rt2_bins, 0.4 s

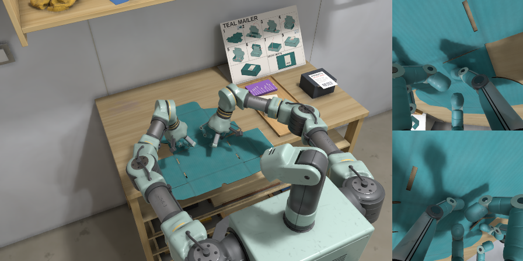R 630 -60 12, 0 35 -94, -1 94 35, 12, tips 0 4 144, 17 10 108, -16 9 108. L 676 48 22, 14 -27 -95, -1 96 -27, 12, tips 0 -4 145, 17 -10 109, -16 -10 108. Base. Camera -318 356 1061, 69 -26 -68, -39 -92 -5

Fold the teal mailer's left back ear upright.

0 128 128 128 128 128 128 215 128 126 129 128 128 128 128 128 128 112 132 172 116 128 130 237 128 130 129 128 128 128 128 128 128 128 128 128
